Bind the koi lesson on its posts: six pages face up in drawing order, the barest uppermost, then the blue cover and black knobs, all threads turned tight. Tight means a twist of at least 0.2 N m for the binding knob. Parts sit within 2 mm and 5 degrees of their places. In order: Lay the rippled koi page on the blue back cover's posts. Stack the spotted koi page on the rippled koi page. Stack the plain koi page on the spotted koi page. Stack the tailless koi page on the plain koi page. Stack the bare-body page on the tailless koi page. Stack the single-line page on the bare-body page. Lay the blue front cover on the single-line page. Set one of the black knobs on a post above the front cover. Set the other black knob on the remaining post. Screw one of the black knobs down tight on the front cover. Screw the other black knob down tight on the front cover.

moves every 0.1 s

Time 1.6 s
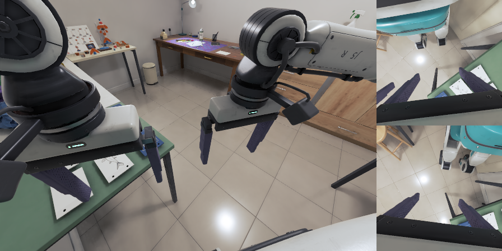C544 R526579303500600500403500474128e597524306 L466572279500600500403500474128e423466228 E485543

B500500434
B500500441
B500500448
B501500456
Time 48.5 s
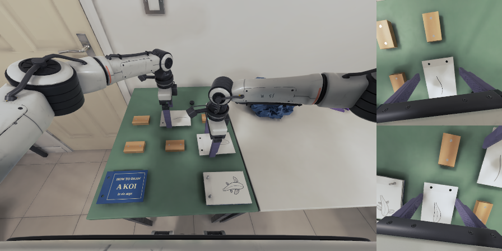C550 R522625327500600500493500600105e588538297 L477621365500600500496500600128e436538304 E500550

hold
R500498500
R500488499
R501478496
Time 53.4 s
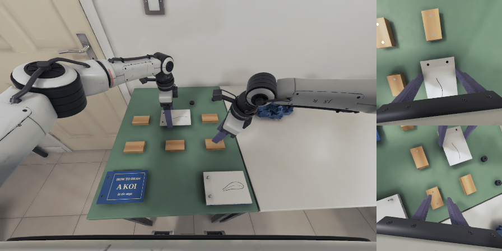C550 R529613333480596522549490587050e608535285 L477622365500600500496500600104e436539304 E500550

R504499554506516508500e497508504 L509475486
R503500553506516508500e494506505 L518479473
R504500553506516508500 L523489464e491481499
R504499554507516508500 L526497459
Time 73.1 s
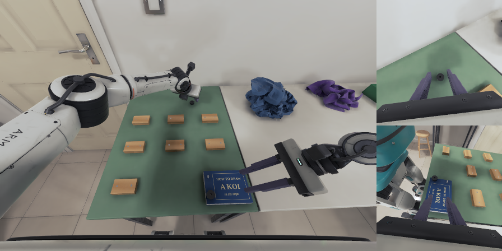C550 R542611284433575499498500600044e636539232 L505621398522579557593500464050e446546303 E500550

hold
L500506501500497500500
L500512501500495500500
L500513500501496500500
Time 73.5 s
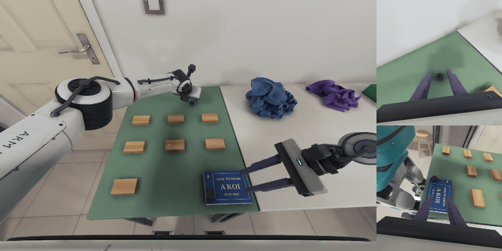C550 R542611284433575499498500600044e636539232 L505623399520579558594500467050e448547303 E500550

L500510500501497500500
L500506500500498500500
hold
hold
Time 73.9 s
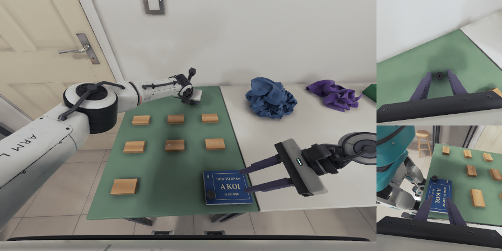C550 R542611284433575499498500600044e636539232 L505626399518579559595500470050e450549302 E500550

L500500500500500500463
hold
hold
hold
hold
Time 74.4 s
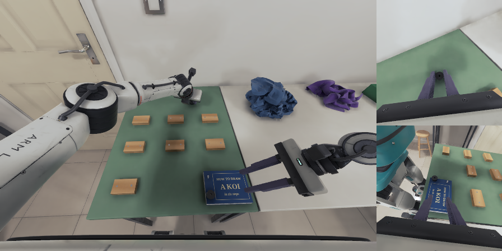C550 R542611284433575499498500600044e636539232 L505626399518579559595500470026e450549302 E500550

hold
L501498500
L500489500e496488501
L500477498
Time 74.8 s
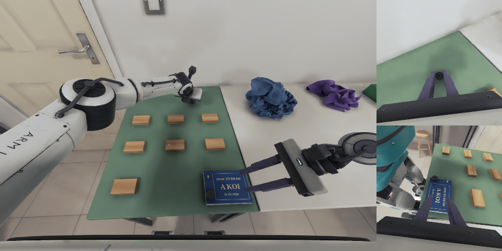C550 R542611284433575499498500600044e636539232 L505623399518579559595500470026e450547302 E500550

L500468491500502500500
L501465482500504500500
L501476467499509500500
L503490453499514500500e461474499
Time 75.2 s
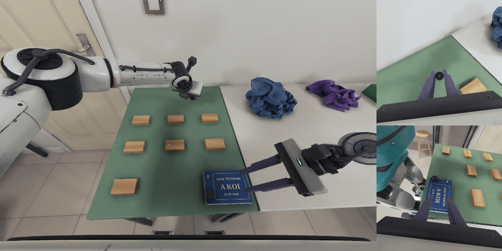C550 R542611284433574499498500600044e636539232 L506611388524578557592500461026e438534304 E500550

L504498447499515500500e464478496
L504501446499515500500e466485494
L504502446499515500500e471489494
L504501446499515500500
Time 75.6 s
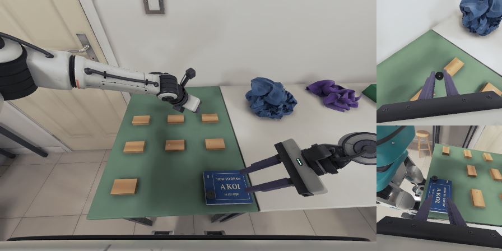C550 R542611284433575499498500600044e636539232 L508611364536578550581500441026e423527302 E500550

L504501446499515500500
L504501446499515500500
L504501446499515500500
L504501445499516500500
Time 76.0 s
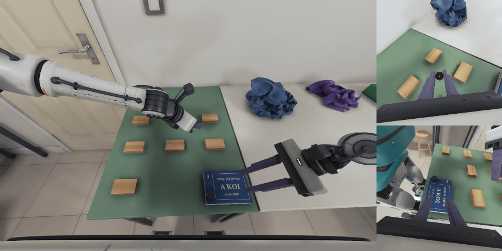C550 R542612284433575499498500600044e636539232 L509611340547579541566500425026e413525299 E500550

L504502445500516500500
L503502446500515500500
L503501446499515500500
L503500446499515500500
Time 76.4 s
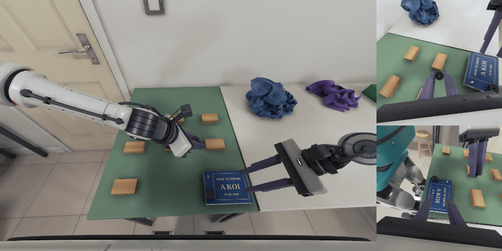C550 R542611284433575499498500600044e636539232 L510611316555578529547500412026e407524296 E500550

L503501447500515500500
L503502449500514500500
L502504456499510500500
L502506464499506501500
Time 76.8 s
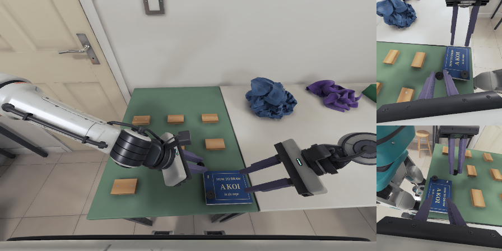C550 R542611284433575499498500600044e636539232 L511612296559579519531500405026e405526296 E500550

L502507474499503500500
L501506484
L500503492
L500501498
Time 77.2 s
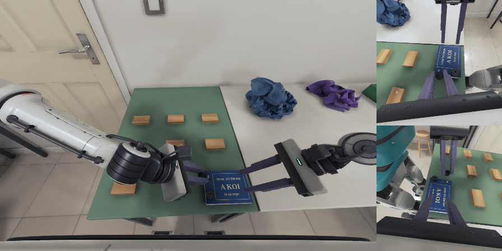C550 R542611284433575499498500600044e636539232 L512614289559579518529500404026e405530297 E500550

hold
hold
L508501503500501501500
L515503506
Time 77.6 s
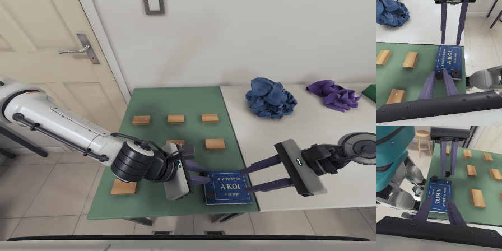C550 R542611284433575499498500600044e636539232 L514614290559579517528500404026e407530297 E500550

L516503505
L512503503
L506505502
L501507501
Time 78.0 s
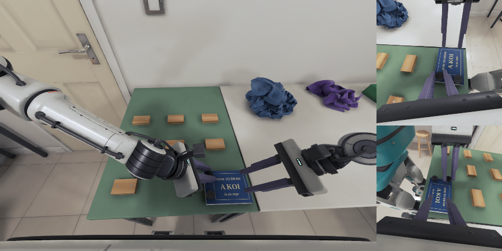C550 R542611284433575499498500600044e636539232 L518616292559579517528500404026e413531300 E500550

L499508501501500500500
L500507501
L500504500
hold
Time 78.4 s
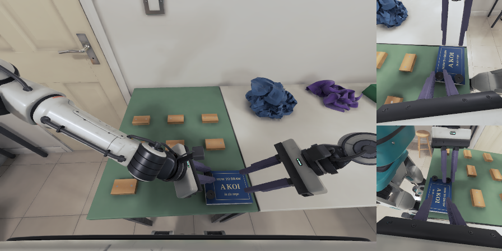C550 R542612284433575499498500600044e636539232 L518619292559579517528500404026e413534300 E500550

hold
L500501500500500500518
hold
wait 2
L500500500
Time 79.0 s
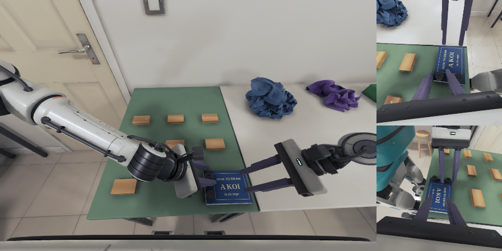C550 R542612284433575499498500600044e636539232 L518619292559579517528500404044e413534300 E500550

hold
R500504500 L500500500500500502500
R500512501500501501500 L500501500498499505500
R500517501 L500501500496497508500
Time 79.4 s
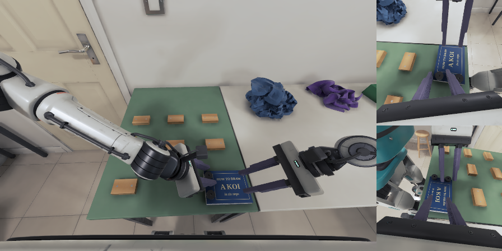C550 R542615284433574499499500600044e636540232 L518619292555582516529500404044e416532300 E500550

R500516500 L499501500495496512500
R500513500 L498501501495496514500
R500509500 L498501500495496515500e532477502
R500506500 L498501499494495515500
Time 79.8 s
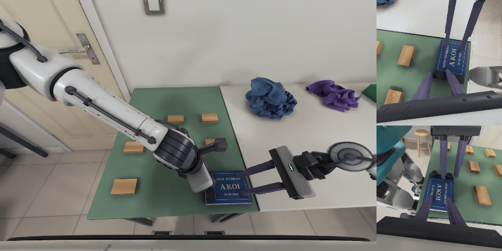C550 R542620284433574499499500600044e636541234 L517620292535593512536499407044e429521302 E500550

R500505500 L498501499494495515500
R501504500 L499500500494496515500
L498500499494496515500
R501504500 L498500499494496513500
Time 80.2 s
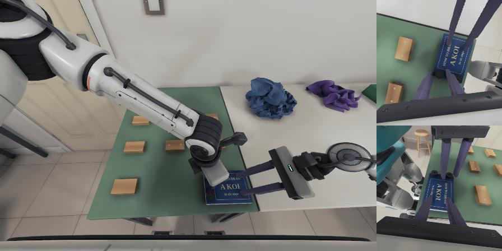C550 R542620284432574499499500600044e636542235 L516620292513599505542500409044e442517302 E500550

L499500499495497511500
L499500499496497509500
L500500499498498506500
L500500500499487503500e508497498
